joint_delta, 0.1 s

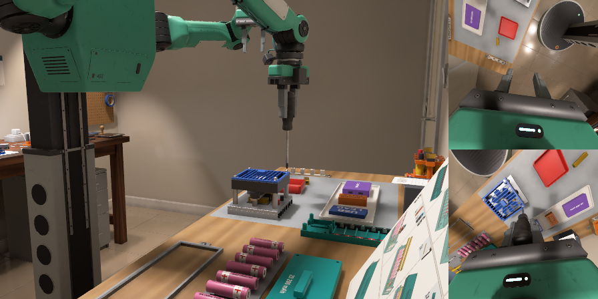R joints 106 -5 -120 75 -64 65 93, 586 124 250, -1 0 -100, 39 92 0, 29. L joints 99 73 -74 129 108 -107 -15, 405 337 441, 0 -1 -100, -96 -28 0, 45. Torso joints 788. Base. Camera 877 -852 309, -43 89 -15, 90 44 -1

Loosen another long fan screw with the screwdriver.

R521487468501536478778471 B500500500
